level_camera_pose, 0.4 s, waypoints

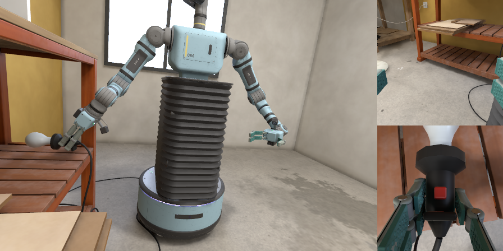R -435 261 746, -58 81 -2, -6 -2 100, 34. L 367 213 886, -66 9 -75, -75 2 66, 120. Camera 345, 2 20 98, 99 -10 0
R391565436442581498494498600034 L592553472434509425425502566120

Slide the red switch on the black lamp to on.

R412557427453584473444495583000 L580545456416525451453513587120
